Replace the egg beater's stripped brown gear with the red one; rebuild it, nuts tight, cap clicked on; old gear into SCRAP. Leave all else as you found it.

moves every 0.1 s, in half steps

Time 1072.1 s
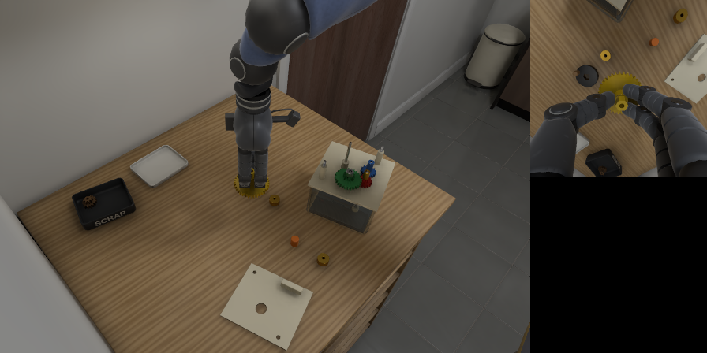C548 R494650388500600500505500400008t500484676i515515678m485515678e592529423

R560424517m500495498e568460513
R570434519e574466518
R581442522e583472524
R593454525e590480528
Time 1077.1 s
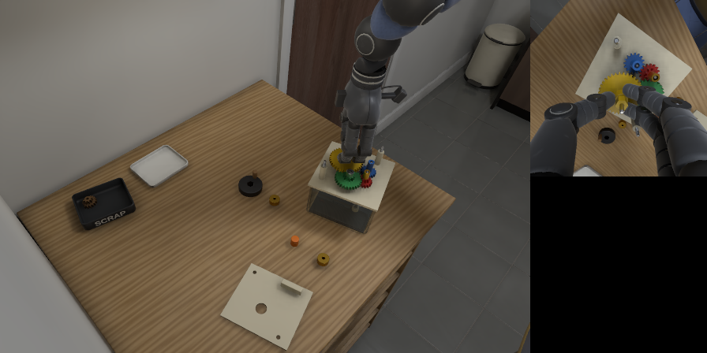C548 R545651404501600500505500400008t500484676i515515678m485515678e641528443

Rt500499500i500499500m500499500
Rt500498500i500502500m500501500
Rt500497500i500503500m500503500
Rt500497500i500504500m500504500
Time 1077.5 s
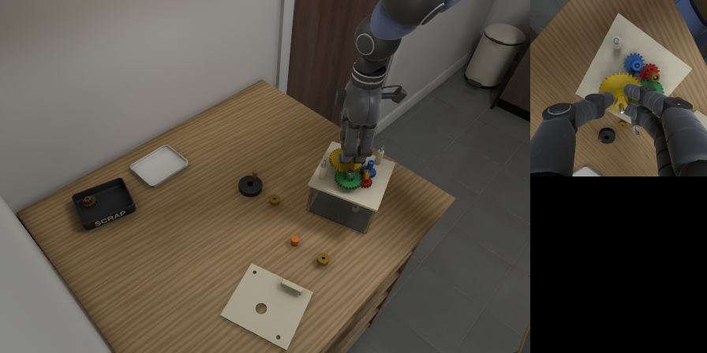C548 R545651404501600500505500400013t500482677i515517678m485517678e641528443

Rt500493500i500508500m500508500
hold
Rt500495500
hold
hold
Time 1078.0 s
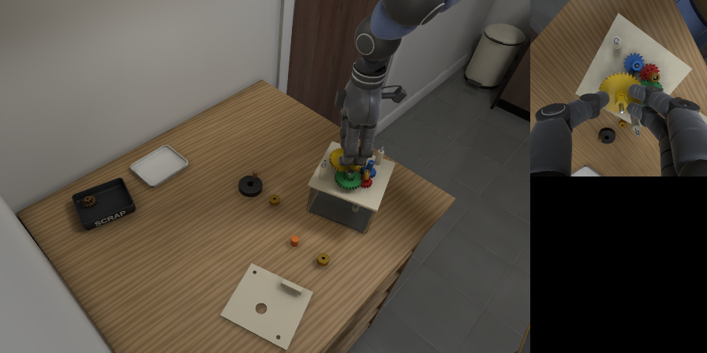C548 R545650404501600500505500400027t500475677i515524678m485524678e641528443

R500490497
R500476497
R502460496e514484492
R502446496e520476486
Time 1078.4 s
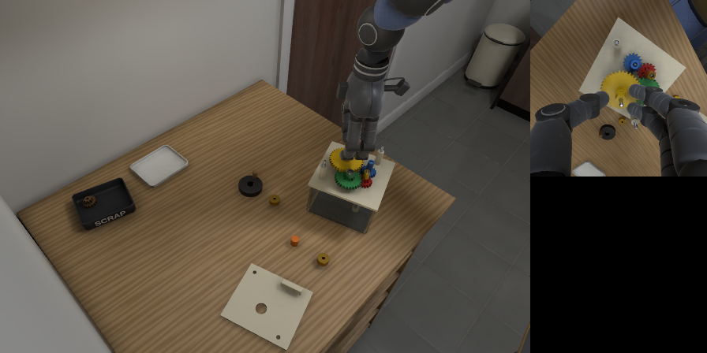C548 R546645404500600500504500400027t500475677i515524678m485524678e643526442

R499444493500496500500e515476486
R493456487500492500500e505482487
R484472468500480500500e483484485
R471486440500460500500e458482479
